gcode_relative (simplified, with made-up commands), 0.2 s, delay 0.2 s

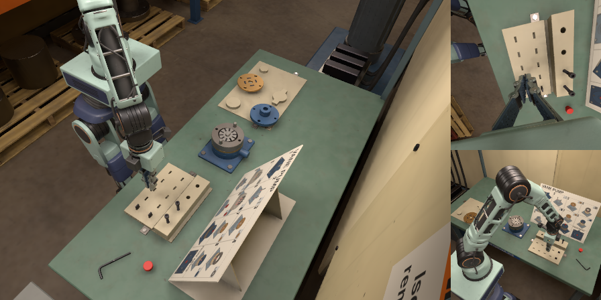R 370 -250 79, 0 0 -100, 100 5 0, 3. Base. Camera 809 -616 924, -29 55 -78, 86 51 4

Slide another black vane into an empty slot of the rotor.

G91 G1 X16.7 Y40.8 Z13.2 A0.2 B0.2 C6.9 S0.0
